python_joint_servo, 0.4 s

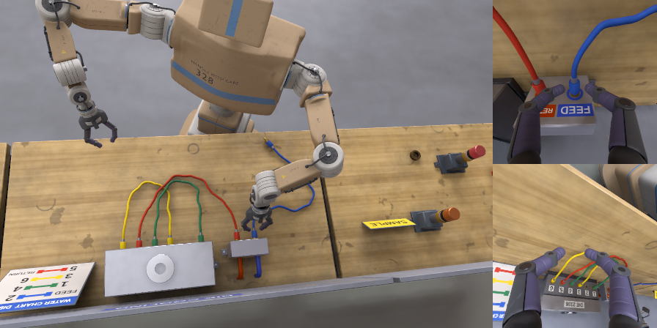R joints 118 67 -124 116 -54 6 0, 401 -333 141, 27 31 -91, -75 66 0, 31, tips 0 -24 146, 0 23 146. L joints 100 31 -114 92 -69 -13 86, 497 300 87, 32 15 -94, -43 90 0, 31, tips 0 24 146, 0 -24 146. Torso joints 557. Base. Camera 748 148 1426, -34 3 -94, -32 94 14
right.servo_j([2.064, 1.168, -2.165, 2.022, -0.935, 0.106, 0.008])
right.gripper.move(0.031)
right.move_thumb(0.000, -0.024, 0.146)
right.move_index(0.000, 0.023, 0.146)
left.servo_j([1.740, 0.540, -1.986, 1.598, -1.202, -0.235, 1.493])
left.gripper.move(0.031)
left.move_thumb(0.000, 0.024, 0.146)
left.move_index(0.000, -0.024, 0.146)
torso.move(0.557)
base.move(0.000, 0.000, 0.000)

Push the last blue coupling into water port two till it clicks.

right.servo_j([2.064, 1.167, -2.164, 2.020, -0.935, 0.107, 0.009])
left.servo_j([1.897, 0.531, -2.036, 1.880, -1.269, -0.186, 1.760])
left.move_thumb(0.000, 0.024, 0.145)
